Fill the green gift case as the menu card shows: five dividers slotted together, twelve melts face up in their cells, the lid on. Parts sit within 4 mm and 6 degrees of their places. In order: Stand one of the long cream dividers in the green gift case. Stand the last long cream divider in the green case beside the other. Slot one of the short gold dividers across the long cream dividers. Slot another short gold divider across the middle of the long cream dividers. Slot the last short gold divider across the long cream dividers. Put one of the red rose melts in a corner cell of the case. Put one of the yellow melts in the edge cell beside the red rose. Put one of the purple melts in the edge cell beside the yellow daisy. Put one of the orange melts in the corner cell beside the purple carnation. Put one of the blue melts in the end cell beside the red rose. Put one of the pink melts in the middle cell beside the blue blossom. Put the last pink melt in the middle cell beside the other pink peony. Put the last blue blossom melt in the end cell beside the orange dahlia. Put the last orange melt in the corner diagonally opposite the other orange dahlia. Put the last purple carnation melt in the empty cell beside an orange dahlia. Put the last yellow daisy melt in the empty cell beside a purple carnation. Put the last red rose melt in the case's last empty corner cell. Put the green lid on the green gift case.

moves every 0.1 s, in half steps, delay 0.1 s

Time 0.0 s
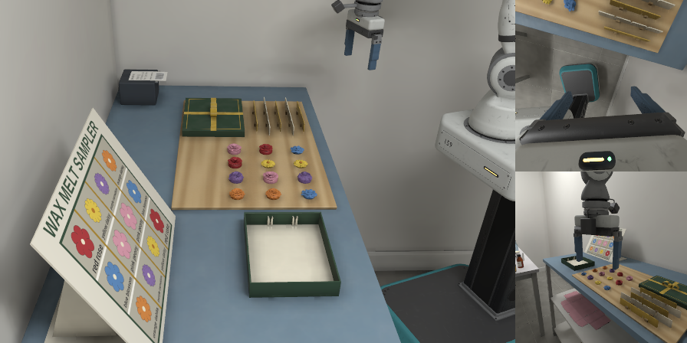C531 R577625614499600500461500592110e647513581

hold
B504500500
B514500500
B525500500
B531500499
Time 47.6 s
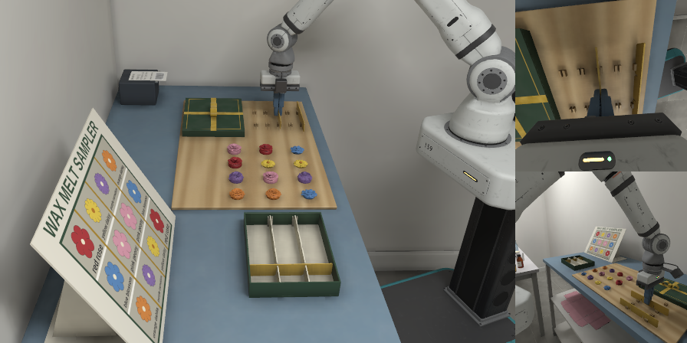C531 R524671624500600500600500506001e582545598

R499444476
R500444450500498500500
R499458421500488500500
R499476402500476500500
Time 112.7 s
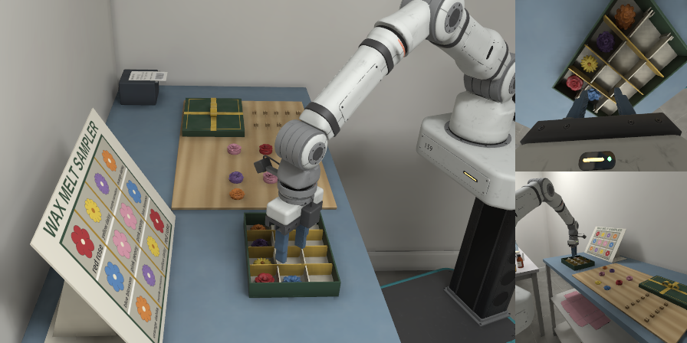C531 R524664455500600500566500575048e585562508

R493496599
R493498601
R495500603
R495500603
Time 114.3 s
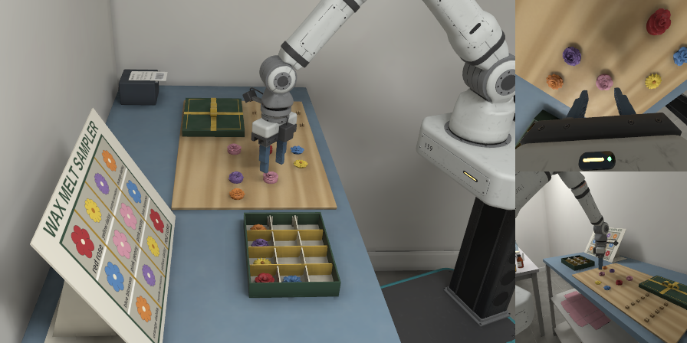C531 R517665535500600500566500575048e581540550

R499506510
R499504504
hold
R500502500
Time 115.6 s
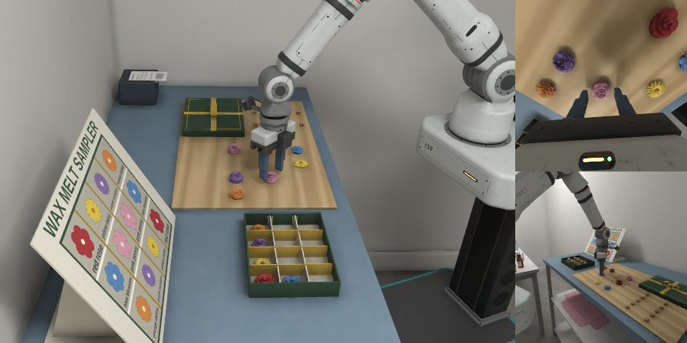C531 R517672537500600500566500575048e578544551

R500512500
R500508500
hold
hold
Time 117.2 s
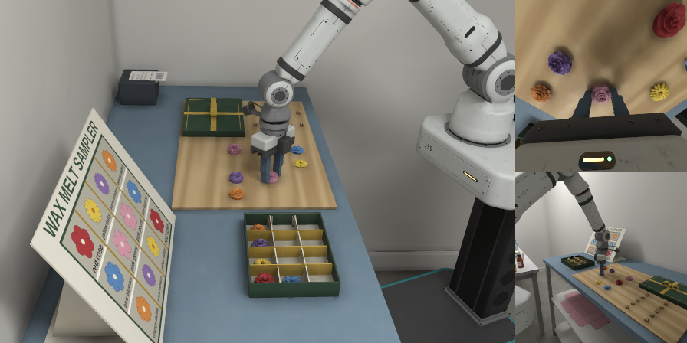C531 R517674537500600500566500575035e577545551

R501456483
R504458459
R506466434
R508478413
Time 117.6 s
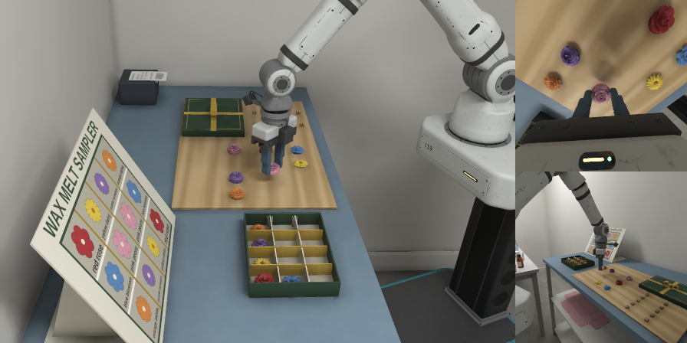C531 R517666533500600500566500575035e581541549

R507486401
R508494394
R508498394500500500500
R508502394
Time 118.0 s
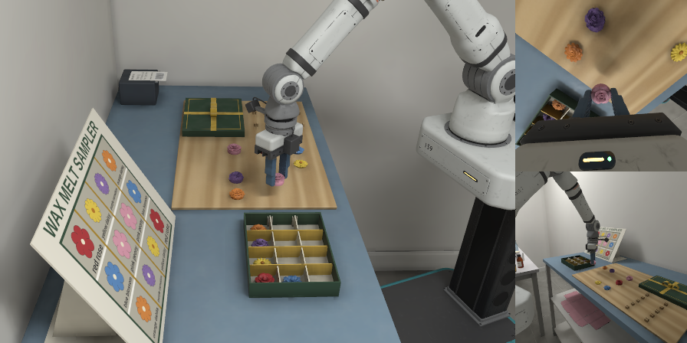C531 R519662512500600500566500575035e583542539

R508500394
R510500396
R508500394
R508502394500500500500
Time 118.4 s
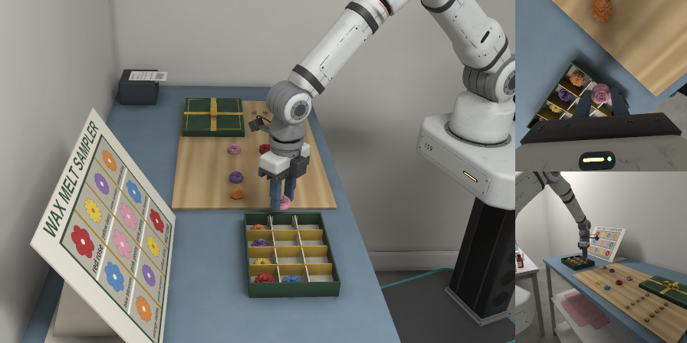C531 R521663489500600500566500575035e584547527

R508504397
R508506410
R507506427
R504506449
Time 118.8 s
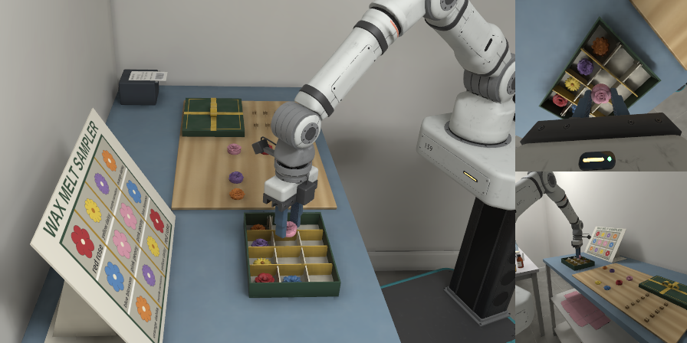C531 R523664467501600501566499575035e585555516

R503508466
R501508480
R501506490
R500504497
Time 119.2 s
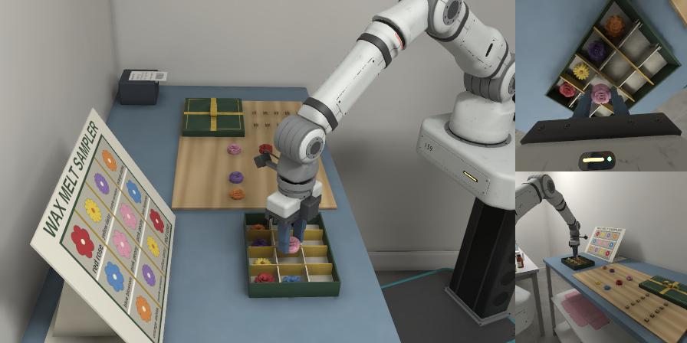C531 R524665459501600500566499575035e585559511

hold
R500500500
R500500500
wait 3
R503504500
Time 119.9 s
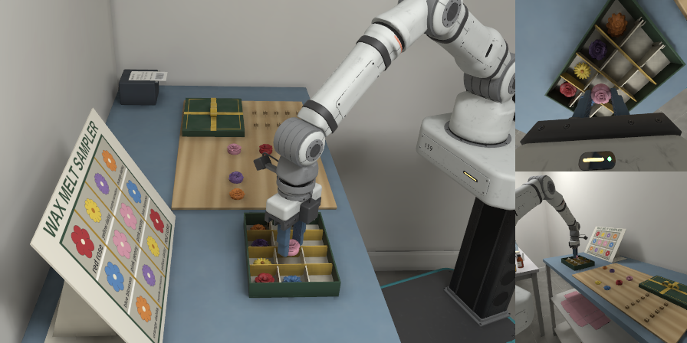C531 R524666458500600500566500575035e585560511

R503510500
R501512498
R500512500
R500510500
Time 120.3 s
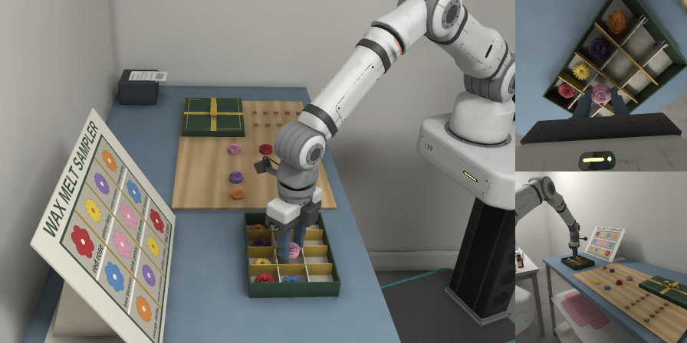C531 R524668458501600500566500575035e584561510

R502508501
R500504500
R500502500499500502504
hold
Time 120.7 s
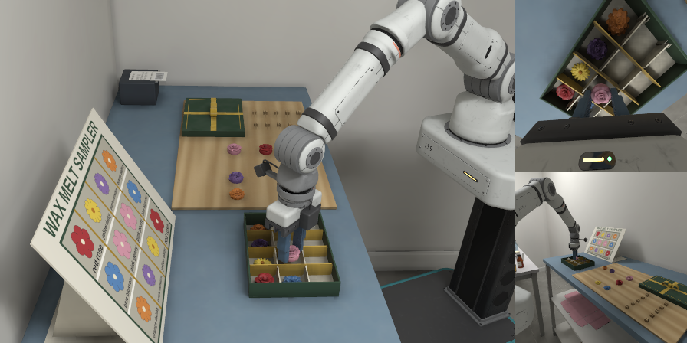C531 R524670458500600500566500575035e584561510

hold
hold
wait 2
R500490500
R500480503
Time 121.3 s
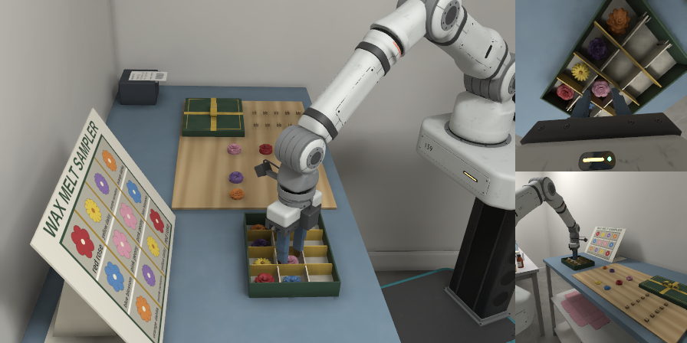C531 R524670458500600500566500575039e584561510

R496474520
R491476539500500500509
R485482561
R481488575
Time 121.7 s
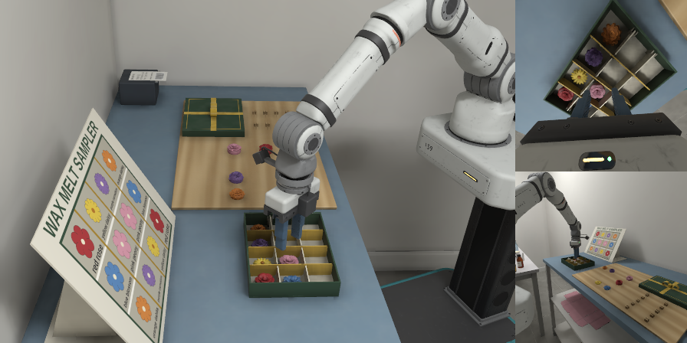C531 R523665464500600500566501575043e585557513

R476494590
R474496599
R475498602
R475498602
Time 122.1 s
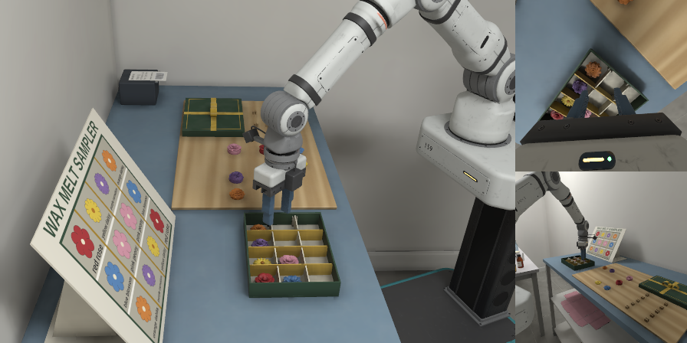C531 R517664484500600499566501575048e583552523

R475498602
R473498603
R473500603
R473500603
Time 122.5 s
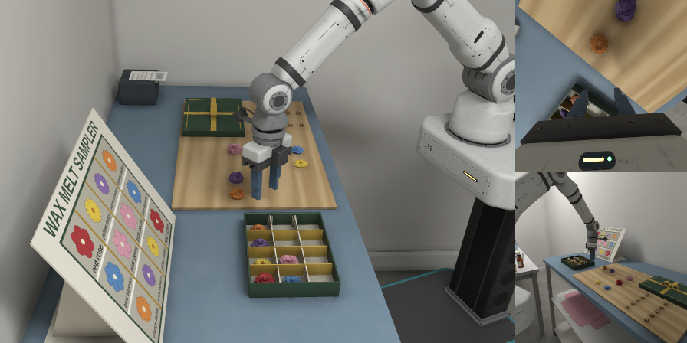C531 R511663506500600499566501575048e580548534

R475498602
R475498602
R473500603
R473500603
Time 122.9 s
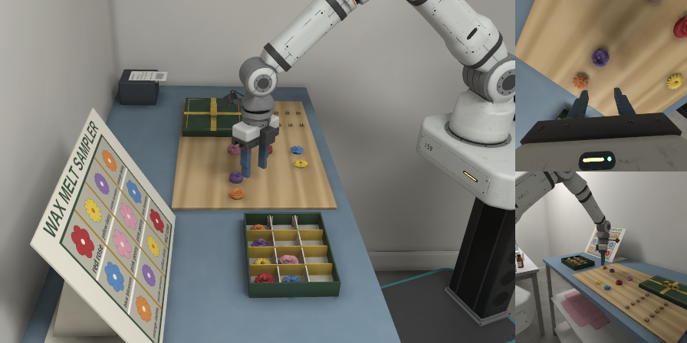C531 R505663528500600499566501575048e577547546

R475500602
R475500602
R473500603
R475502602
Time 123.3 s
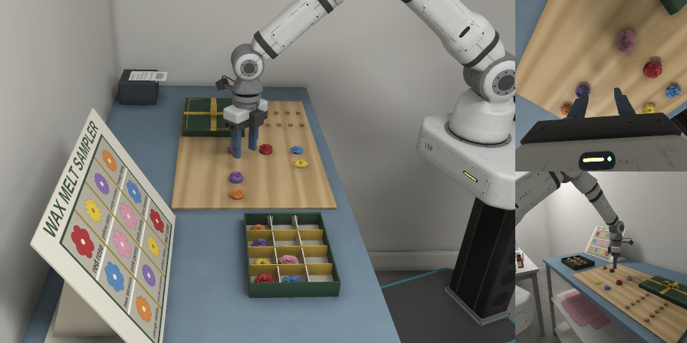C531 R499663550500600500566500575048e573548557

R477504586
R483506570
R487508549
R492508535
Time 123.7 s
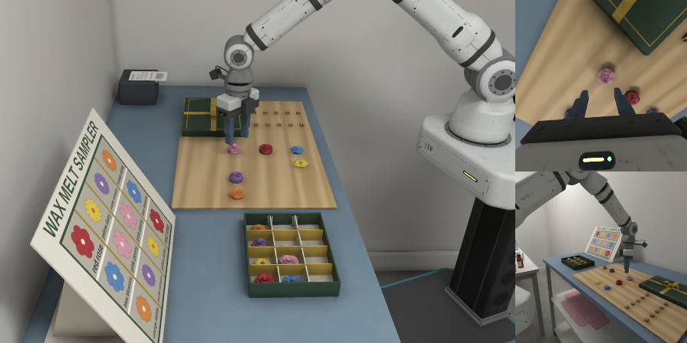C531 R494664568500600500566500575048e571551567

R495508519
R497506510
R499504504
hold
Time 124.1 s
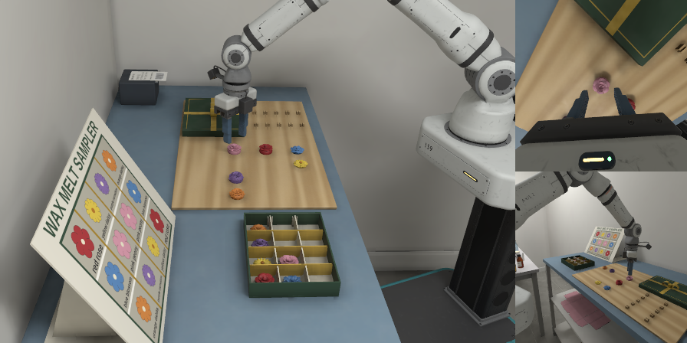C531 R493666571500600500566500575048e569553569

hold
R501500498
hold
R500500500
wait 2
R499510502
R499520502
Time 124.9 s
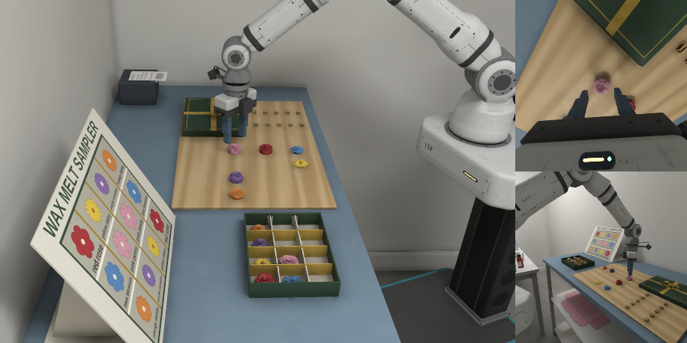C531 R493666571500600500566500575048e569553569

R499526502
R500526503
R502524501
R500518500
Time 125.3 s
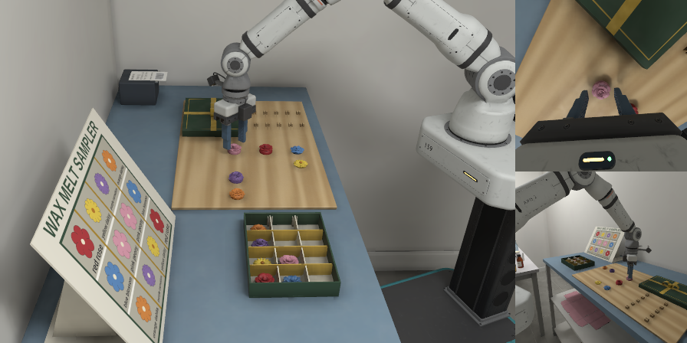C531 R493671572500600500566500575048e567556570

R500512500
R500506500
R500504500
R500502500501500498485
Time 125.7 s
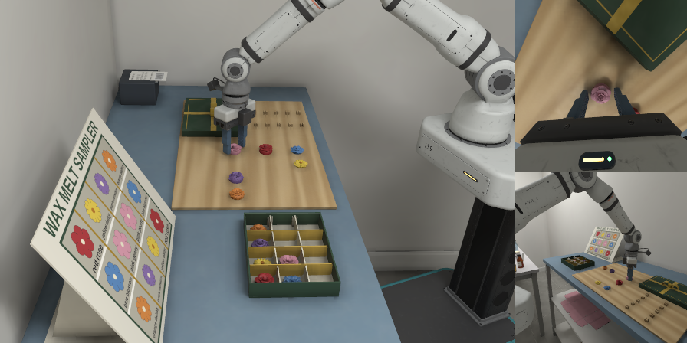C531 R493674572500600500566500575048e566557570

hold
R500500500500500500500
hold
hold
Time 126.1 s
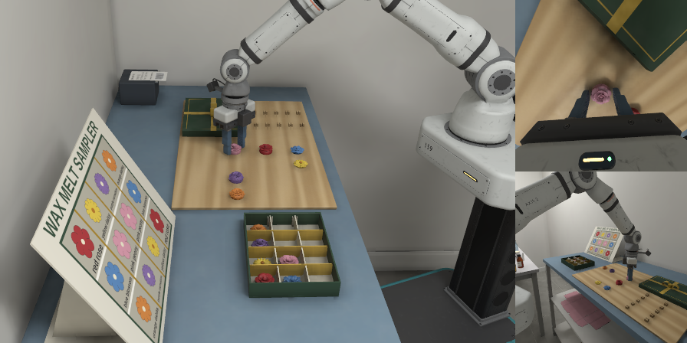C531 R493675572500600501566499575039e566558569

hold
hold
R500498500500500500496
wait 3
R500490500
R501478498
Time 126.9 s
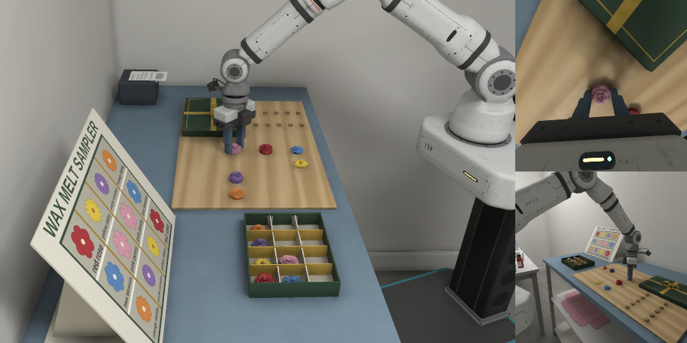C531 R493675572500600500566500575035e566558569

R504464493
R507456482
R512456458
R521466434
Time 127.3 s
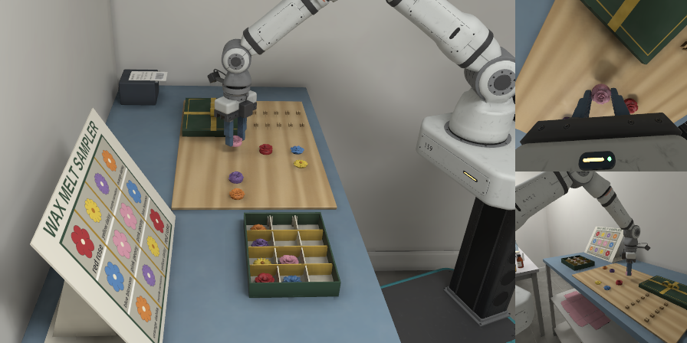C531 R494667569500600500566500575035e568553568

R525478414
R529488401
R530494397
R530498397
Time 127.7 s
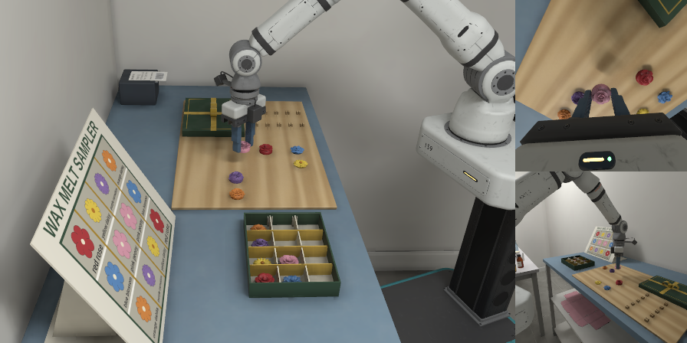C531 R500663550500600501566499575035e573548559

R530500397
R531500395
R532500396
R531500398
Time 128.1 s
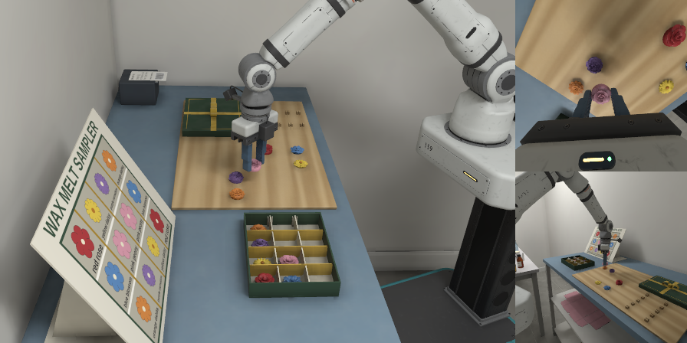C531 R506663527500600501566499575035e577546548

R530498397
R530498397
R531500395
R530500397
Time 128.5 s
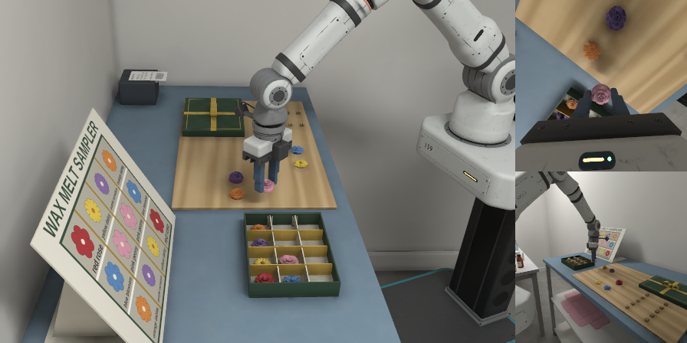C531 R513662505500600501566499575035e580546537

R530502397
R530502400
R525504411
R519506427
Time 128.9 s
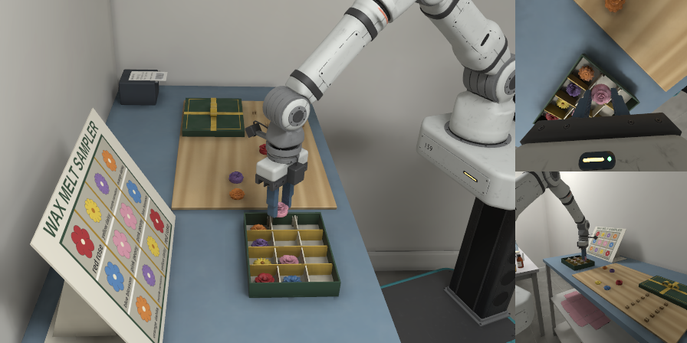C531 R520663483500600501566499575035e583549525

R514508449
R510508467
R507508480
R503506490
